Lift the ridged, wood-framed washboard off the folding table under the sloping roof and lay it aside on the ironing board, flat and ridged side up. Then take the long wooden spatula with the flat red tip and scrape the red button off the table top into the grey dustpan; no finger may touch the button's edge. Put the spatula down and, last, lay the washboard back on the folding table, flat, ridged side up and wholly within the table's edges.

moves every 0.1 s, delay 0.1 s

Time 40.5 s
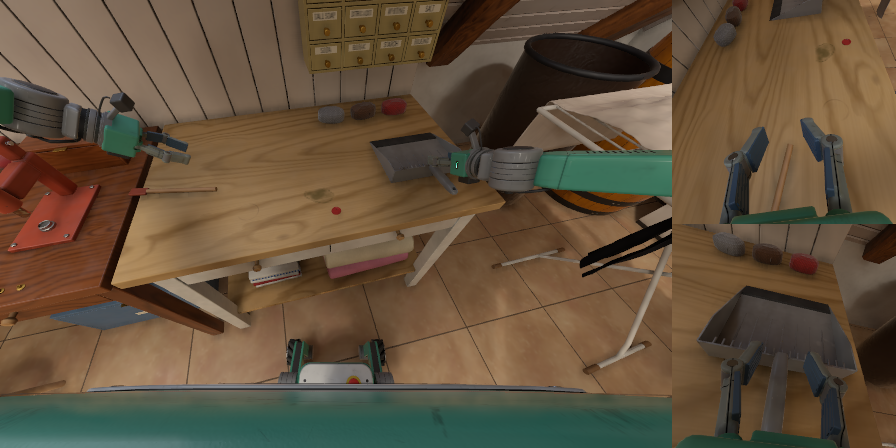C555 R572601376480554582597500524050e643537283 L405588364568566531542500409041e363498280 E500555

L470519503499519502500
L472520504500518502500
L478523503500514502500
L484526501500510501500
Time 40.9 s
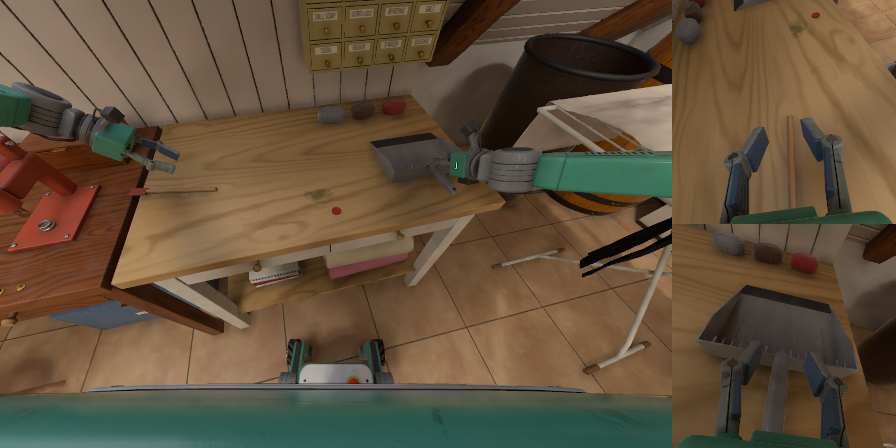C555 R572602376480554582597500524050e643537283 L392596365572569511516500401041e366511290 E500555

L492524500500506501500
L497520499
L501511499
L501505499
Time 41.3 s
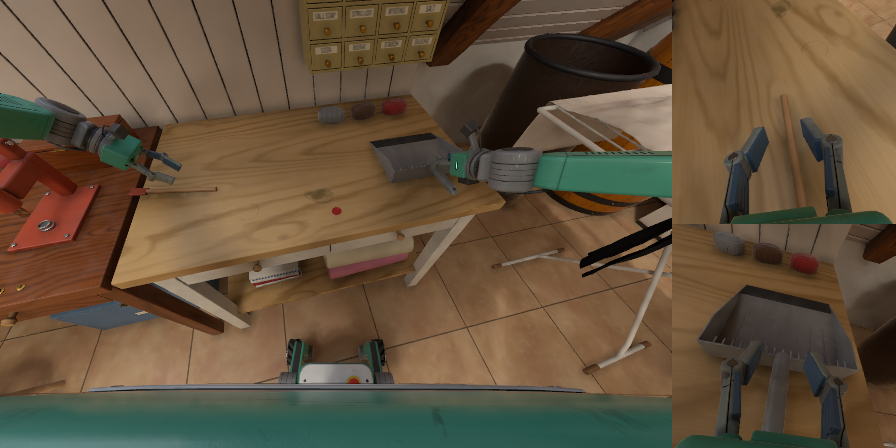C555 R572602376480554582597500524050e643537283 L387607366572569504505500400041e369522295 E500555

hold
hold
hold
hold
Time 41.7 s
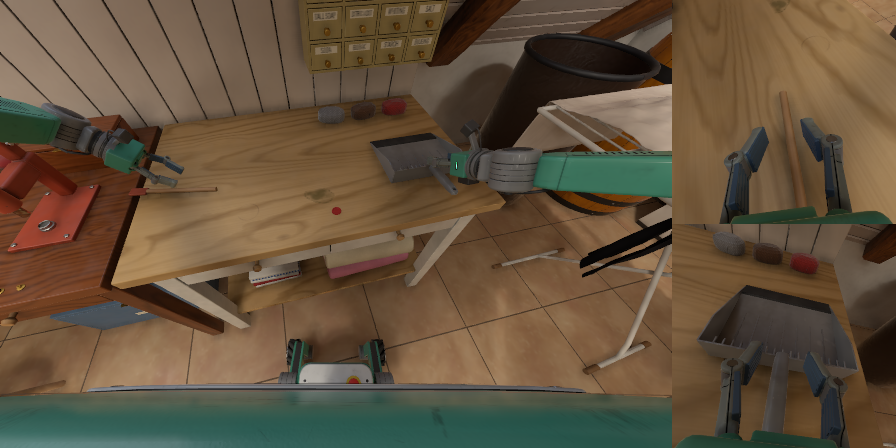C555 R572602376480554582597500524050e643537283 L388609366572569504506500400041e369523296 E500555

hold
R502499499 L501497498
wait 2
L501498499
hold
R501499498 L501499499
R501503498 L500503498
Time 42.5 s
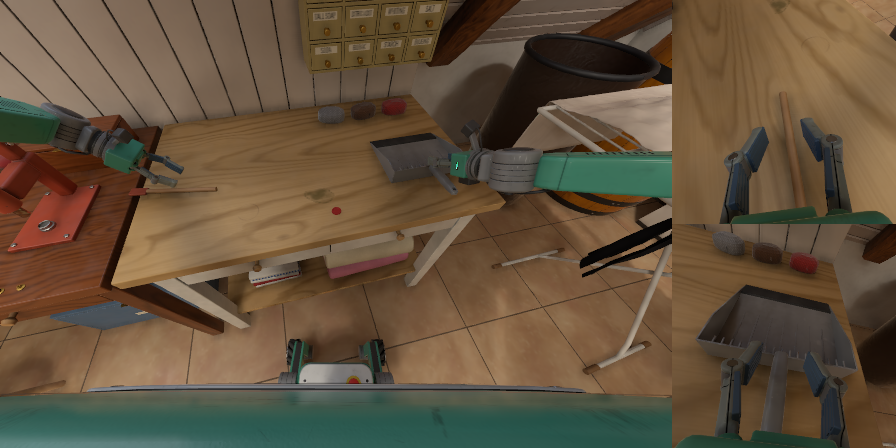C555 R573602376480554582597500524050e643537282 L388608366572570504506500400041e369523295 E500555

R501509498 L499509498
R501516498 L499515498
R502520498 L499519498
R502519498 L499518498
